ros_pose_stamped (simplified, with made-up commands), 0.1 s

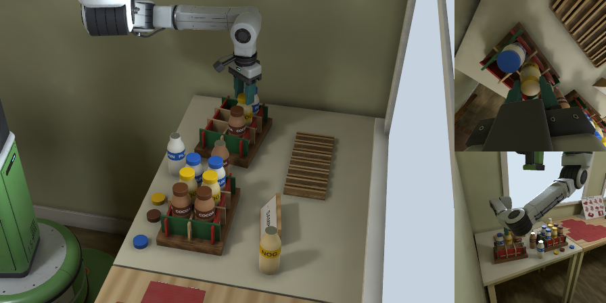R 660 223 973, 0 0 -100, 65 -76 0, 39. Base. Camera 627 -1355 2029, -1 78 -63, 100 1 0
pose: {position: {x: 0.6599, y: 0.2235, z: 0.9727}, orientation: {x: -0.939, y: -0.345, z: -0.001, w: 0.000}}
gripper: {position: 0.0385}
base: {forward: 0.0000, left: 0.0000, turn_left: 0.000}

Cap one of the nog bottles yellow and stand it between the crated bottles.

pose: {position: {x: 0.6600, y: 0.2235, z: 0.9653}, orientation: {x: -0.939, y: -0.345, z: -0.001, w: 0.001}}
gripper: {position: 0.0289}
